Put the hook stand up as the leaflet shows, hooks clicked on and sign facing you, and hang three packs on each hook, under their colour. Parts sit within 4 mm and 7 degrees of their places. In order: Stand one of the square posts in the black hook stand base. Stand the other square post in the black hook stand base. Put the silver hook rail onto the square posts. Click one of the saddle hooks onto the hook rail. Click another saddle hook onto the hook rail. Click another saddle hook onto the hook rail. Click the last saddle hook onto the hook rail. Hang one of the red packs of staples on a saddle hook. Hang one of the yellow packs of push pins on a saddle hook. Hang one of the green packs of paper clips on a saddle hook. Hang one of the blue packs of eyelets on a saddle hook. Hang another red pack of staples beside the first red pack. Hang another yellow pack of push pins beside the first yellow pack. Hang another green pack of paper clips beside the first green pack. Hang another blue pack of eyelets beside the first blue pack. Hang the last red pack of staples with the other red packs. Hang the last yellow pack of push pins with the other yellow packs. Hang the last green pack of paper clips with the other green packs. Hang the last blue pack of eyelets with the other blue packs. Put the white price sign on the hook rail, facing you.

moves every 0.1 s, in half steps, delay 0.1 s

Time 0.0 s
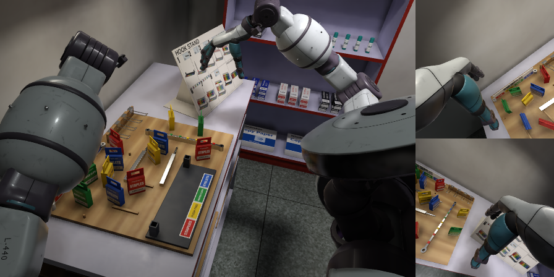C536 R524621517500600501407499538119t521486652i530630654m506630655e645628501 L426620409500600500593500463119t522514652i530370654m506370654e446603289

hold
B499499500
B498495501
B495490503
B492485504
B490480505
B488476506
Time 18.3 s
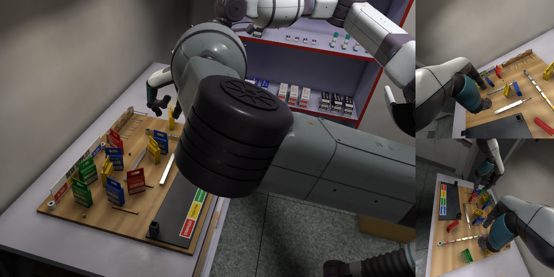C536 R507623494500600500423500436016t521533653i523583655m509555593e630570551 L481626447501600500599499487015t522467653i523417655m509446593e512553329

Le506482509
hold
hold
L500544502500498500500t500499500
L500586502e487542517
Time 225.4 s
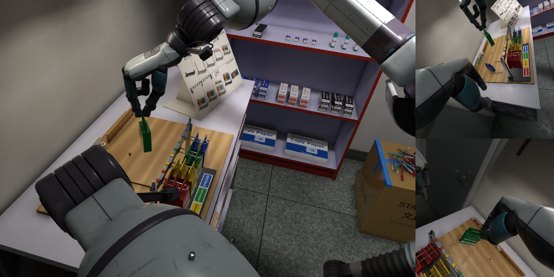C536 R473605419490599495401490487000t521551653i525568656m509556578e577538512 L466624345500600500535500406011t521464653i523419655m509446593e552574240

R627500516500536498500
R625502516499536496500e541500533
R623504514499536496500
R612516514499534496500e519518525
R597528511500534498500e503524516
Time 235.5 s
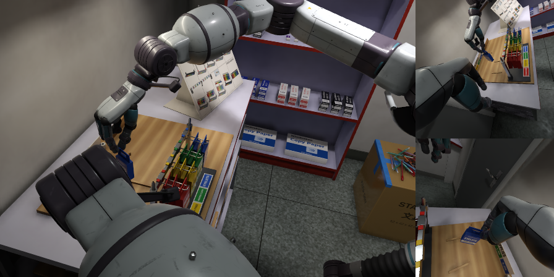C536 R453634419495600495419493441000t521551653i525568655m509554581e564562509 L466624345500600500535500406011t521464653i523419655m509446593e552574240

R562402519498540498500m500501499e559410524
R573416521500538498500e563418525
R586436527500538498500e568430528
R599460531500538498500
R610478535500538500500
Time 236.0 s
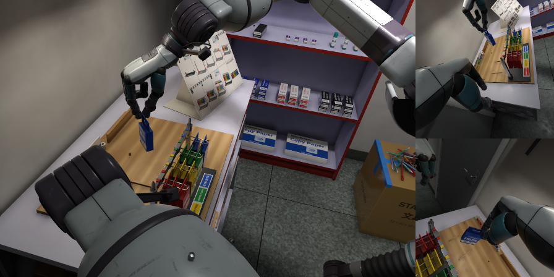C536 R471608424493600495404492474000t521551653i525568655m509556579e580541516 L466624345500600500535500406011t521464653i523419655m509446593e552574240

R616494536500538498500e568494549
R621500537500538498500e564512553
R619502538500538498500e559514546
R618504536500538498500e553522543
R610514533499536496500e541526535
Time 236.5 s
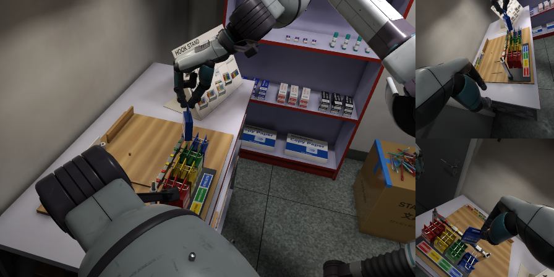C536 R500605434489599496401490507000t521551653i525568655m509556579e598539529 L466624345500600500535500406011t521464653i523419655m509446593e552575240

R595530530499534496500e529518523
R571554524501532496500e508512511
R547578514501528496500e484518499
R524600508501522496500e462530491
R505608503502518498500e449538489
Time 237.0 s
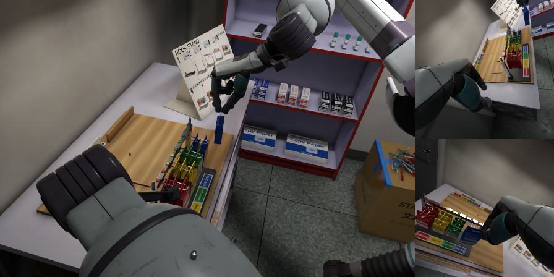C536 R522614440488599497407490535000t521551653i525568655m509556579e604544535 L466624345500600500535500406011t521464653i523419655m509446593e552574240

R492600503502512498500e451540488
R483580505e462538491
R481548507500502500500
R491522504
hold
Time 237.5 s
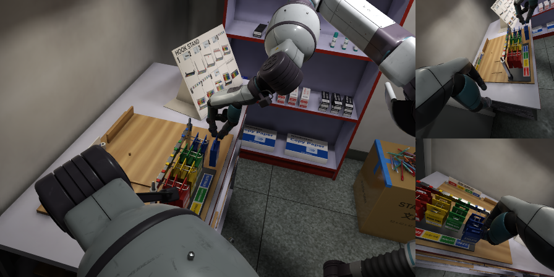C536 R519636442489599498410491543000t521551653i525568655m509556579e595553533 L466624345500600500535500406011t521464653i523419655m509446593e552574240

hold
hold
R490502502500504500500
R483504505500508502500
R479506506500512502500
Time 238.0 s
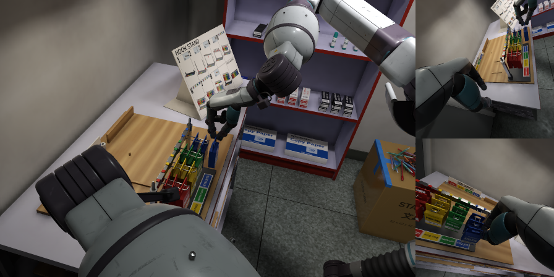C536 R519636442489599498411491544000t521551653i525568655m509556579e594554533 L466624345500600500535500406011t521464653i523419655m509446593e552574240

R479504506502514502500
R479502506502514500500
R479500506500510500500e485492486
R478500504500506500500
R480498504
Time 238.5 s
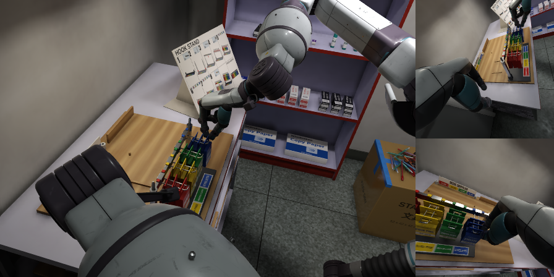C536 R513637443488599499416490553000t521551653i525568655m509556579e589554530 L466624345500600500535500406011t521464653i523419655m509446593e552574240

R486498502
hold
R502502500500494500500
R506504499500488500500
R504506501500482500500
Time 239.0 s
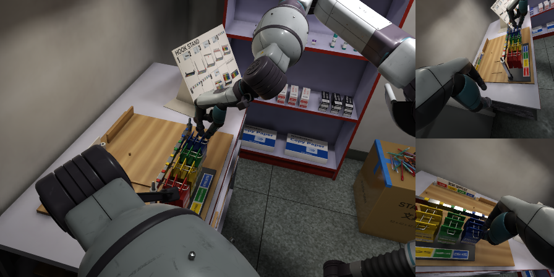C536 R510637444488599500416490554000t521551653i525568655m509556579e589554529 L466624345500600500535500406011t521464653i523419655m509446593e552574240

R500508502500476500500
Rt503508498
R498502502498492500500
hold
hold
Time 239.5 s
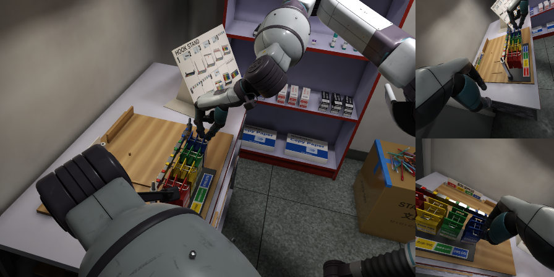C536 R511638444489599498409490541000t522550653i525568655m509556579e593556533 L466624345500600500535500406011t521464653i523419655m509446593e552574240

hold
hold
Rt501498500i501500500
Ri501500500
Rt502498500i500499500
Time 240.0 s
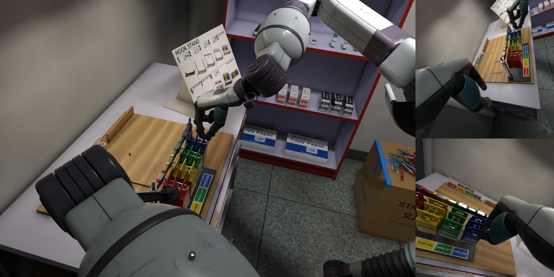C536 R511638444488599498409490541000t522549653i525568655m509556579e593556533 L466624345500600500535500406011t521464653i523419655m509446593e552574240

Rt503498500i500499500
hold
Rt502498499
hold
Rt500497500
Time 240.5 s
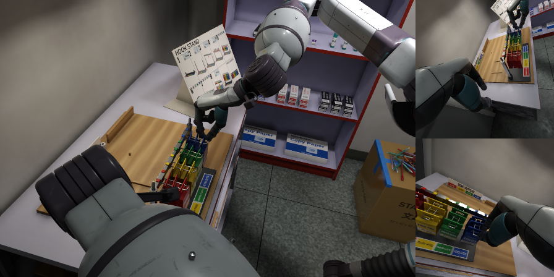C536 R511638444488599498409490541000t524546653i525568655m509556579e593556533 L466624345500600500535500406011t521464653i523419655m509446593e552574240

Rt499493501
Rt499491502
Rt499491502
Rt499491501
Rt498494501
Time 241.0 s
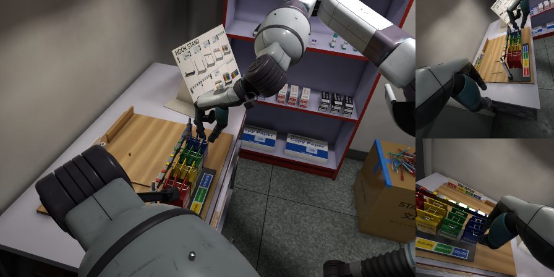C536 R511638444488599498409490541005t523536654i525568655m509556579e593556533 L466624345500600500535500406011t521464653i523419655m509446593e552574240

R500498498t497498500
R500492498t497500499
R500484500e504486497
R500476500
R500468500t500501499
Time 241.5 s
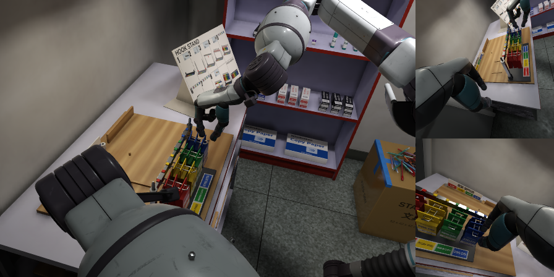C536 R511636444488599498409490541008t520533654i525567655m509556579e594555533 L466624345500600500535500406011t521464653i523419655m509446593e552574240

R500460500
R500464500
hold
hold
hold
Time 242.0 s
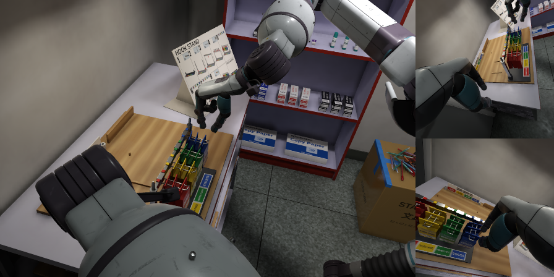C536 R511629444488599498409490541007t520534653i525567655m509556579e596551533 L466624345500600500535500406011t521464653i523419655m509446593e552574240

hold
R495498470502474500500t501506500i498508500m500499510e500494498
R490498443504446499500t501503500i498512500e497494494
R487496425504430497500t501499500i498513500e495496495
R487496425504430497500m499502504e491502496
R487498425502430498500m500500503e486498490
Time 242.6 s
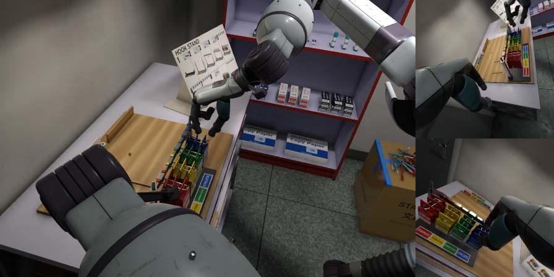C536 R509629435490600498401491513009t521537653i523578655m509554589e595550532 L466624345500600500535500406011t521464653i523419655m509446593e552574240

R487498425502430498500m500500503e481494487
R486496423502428498500e474492480
R486496423502428498500m500500502e467492473
R486496423502430498500e459492467
R486498423500430498500e453502464
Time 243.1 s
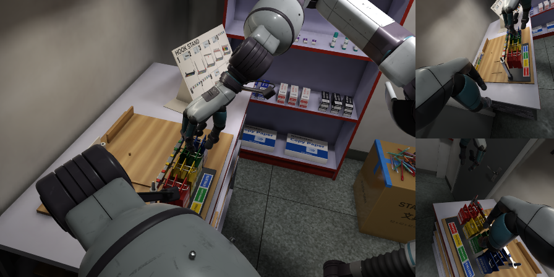C536 R506629416495600498412495453013t521534653i523582655m509555592e588548526 L466624345500600500535500406011t521464653i523419655m509446593e552574240

R486498423500430498500
R486498423502430498500
R487500425502432498500
R488506431502438498500
R489522451502456498500e447556463
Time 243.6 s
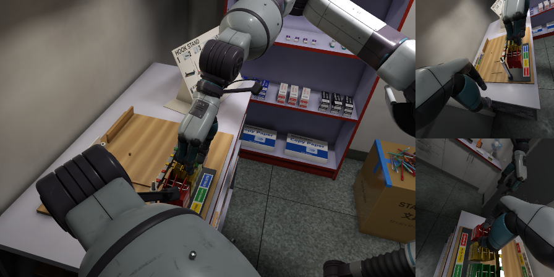C536 R504628397498600500454499411014t521534653i523582655m509555593e573554516 L466624345500600500535500406011t521464653i523419655m509446593e552574240

R493536473500476498500e467536475
R496528491e486520490
R500512500
R502500502500500500500
hold
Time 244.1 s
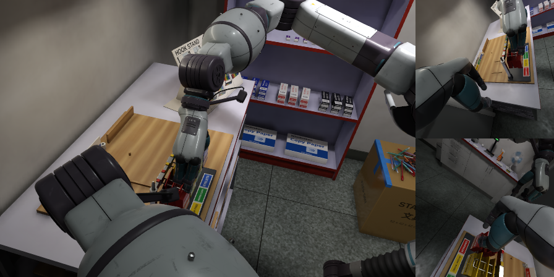C536 R502633390499600500473499404014t521534653i523582655m509555593e566563511 L466624345500600500535500406011t521464653i523419655m509446593e552574240

R500500498
R498506500
R496518501502504500500
R496524503502508500500
R494522503
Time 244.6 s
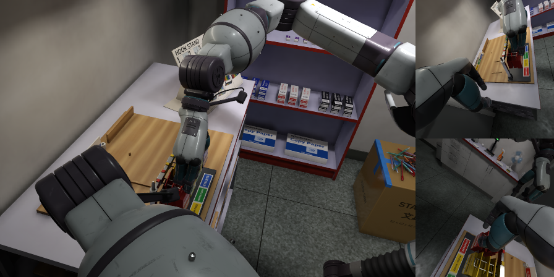C536 R502634390499600500473500404014t521534653i523582655m509555593e565563511 L466624345500600500535500406011t521464653i523419655m509446593e552574240

R492514503500504500500
R491508504
R490502502
R491500504
R492500503
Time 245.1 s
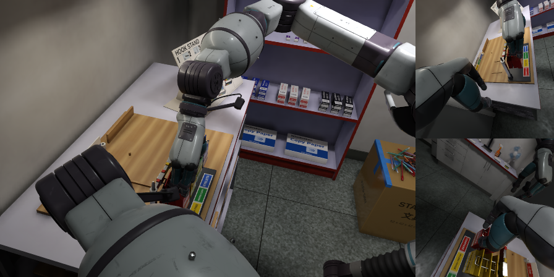C536 R500638391500600501469501405014t521534653i523582655m509555593e565564510 L466624345500600500535500406011t521464653i523419655m509446593e552574240

hold
R498500500
hold
hold
R504496497
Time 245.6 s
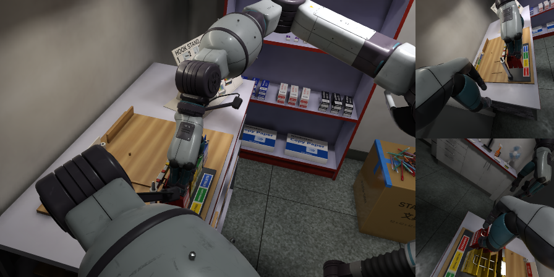C536 R499638392500600501469501405014t521534653i523582655m509555593e564565510 L466624345500600500535500406011t521464653i523419655m509446593e552574240

R508490497
R510474498e506480501
R509462504e511472504
R515460526
R521468551
